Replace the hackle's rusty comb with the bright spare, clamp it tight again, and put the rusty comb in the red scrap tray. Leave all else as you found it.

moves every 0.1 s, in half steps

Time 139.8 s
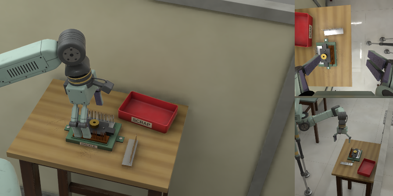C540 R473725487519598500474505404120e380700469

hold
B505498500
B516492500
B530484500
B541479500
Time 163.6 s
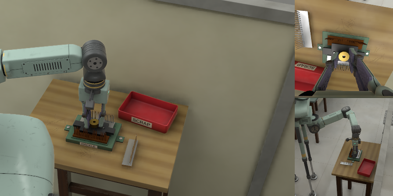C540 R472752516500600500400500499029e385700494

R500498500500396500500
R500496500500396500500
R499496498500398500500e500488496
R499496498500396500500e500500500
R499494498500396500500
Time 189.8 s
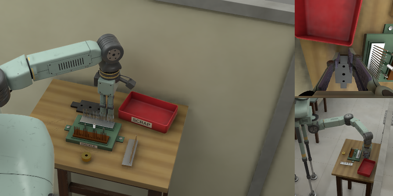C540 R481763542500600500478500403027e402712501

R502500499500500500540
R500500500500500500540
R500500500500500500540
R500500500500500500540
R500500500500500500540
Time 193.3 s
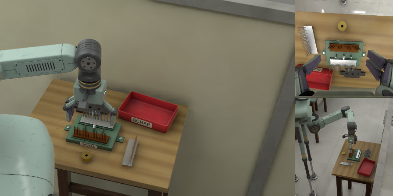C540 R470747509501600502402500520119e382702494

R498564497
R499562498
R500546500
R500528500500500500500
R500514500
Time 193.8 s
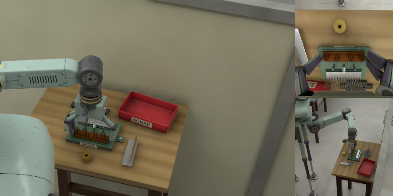C540 R470760508500600500402500522119e381709495

R500506500
R500504500
hold
hold
hold
R501498502
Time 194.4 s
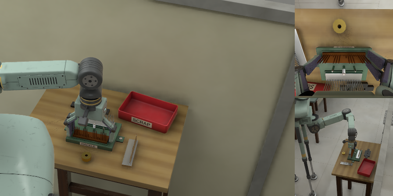C540 R470761508500600500402500522119e381710495

hold
hold
hold
R500500500500500500480
hold
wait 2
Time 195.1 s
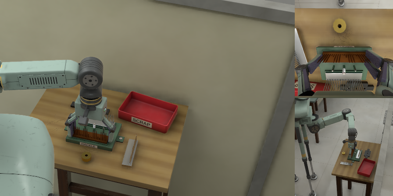C540 R470761508500600500402500522111e381709495

R500500500
hold
hold
hold
hold
hold
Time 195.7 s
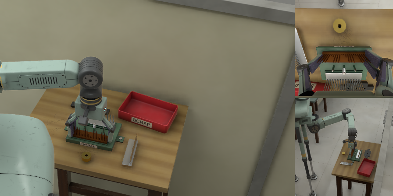C540 R470761508500600500402500522110e381709495

R500494500
R500482500
R505458504
R514440510500502500500
R535434525500504500500
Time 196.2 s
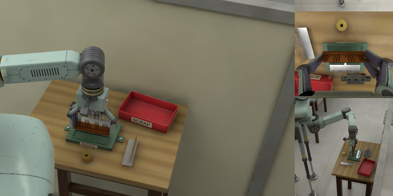C540 R472751510500600500403500523110e383706495

R555440541500506500500
R573460556500508500500
R586480564502508499500
R588496565503508501500
R591502568502508499500
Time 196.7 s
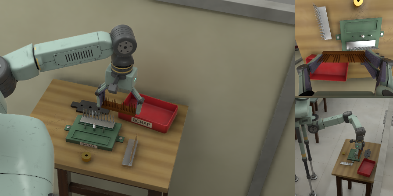C540 R493744526499600499405500530110e407701499

R589508566502508499500
R587516566503508498500
R578530560504508500500
R568540552504508500500
R545536533
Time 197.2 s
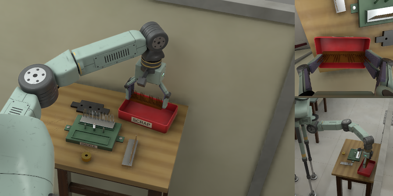C540 R514750541499600499407500537110e436705497

R521522518
hold
R502504503500500500500
hold
R500500500
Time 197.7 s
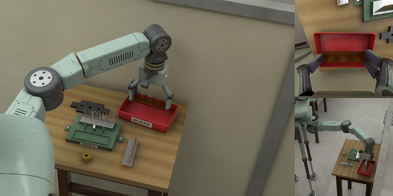C540 R516752542500600500407499537110e440707496

hold
hold
R500504500
R499512498
R498528497499500498500
R496542498
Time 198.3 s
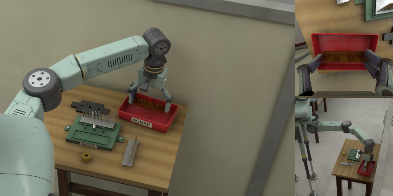C540 R515756542500600500407500537110e438708497

R496544498
R499538498500502500500
R500524500
R500514500
R500506500
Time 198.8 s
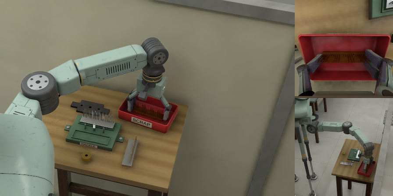C540 R515764542500600500407500538110e436713498

R500504500
hold
hold
R500500500500500500510
R500498500
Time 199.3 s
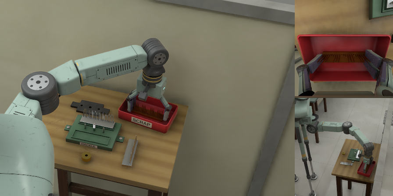C540 R515764542500600500407500538113e437713498

hold
hold
R500492500
R500484500
R500462500
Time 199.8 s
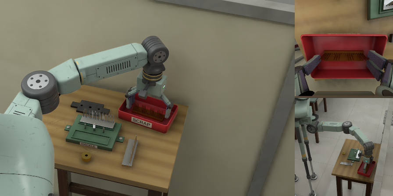C540 R515761542500600500407500538120e437712498

R501444497501498497500
R498436494504492495500
R495438489511484491500
R492456477517470482500
R491478463519456474500
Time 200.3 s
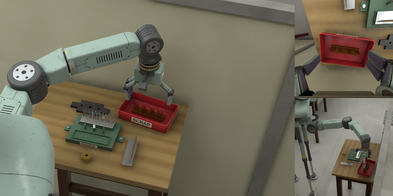C540 R514747538509599511403507521120e429704498

R485490450517442468500
R484496441514436465500
R481500436505430466500
R481500436493430471500
R480500435485428476500e465498496
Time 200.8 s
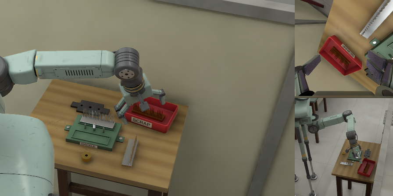C540 R509746521524593528414534462120e405700498

R480500435480428480500
R480502435474430488500
R479504433469428496500
R480508435464430506500
R480516439461434513500
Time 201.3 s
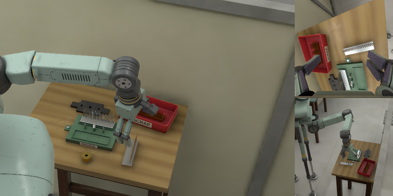C540 R503747504513598516459520411120e405698498

R484528453466446517500
R487538465473460517500
R493532478482478513500
R496518490491490508500
R500508496497496502500
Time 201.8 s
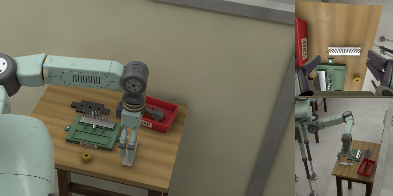C540 R501754497500600501483501402120e411700498

hold
hold
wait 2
R500504500
R500512500
R500526500
